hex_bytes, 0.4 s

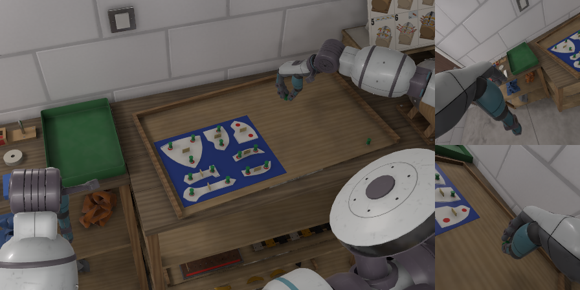R 265 1130 1332, -2 100 3, -74 -4 68, 5, tips 22 44 153, 33 69 154, 9 70 154. L -350 911 652, 0 100 0, 45 0 -89, 119, tips 21 14 152, 30 -130 154, 6 -130 154. Base. Camera 1221, 1 72 69, 100 -1 0

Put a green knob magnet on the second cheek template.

B8299081280182347EF90800800800800800800800800800800800800800800800000800800800800800800800800800800800800
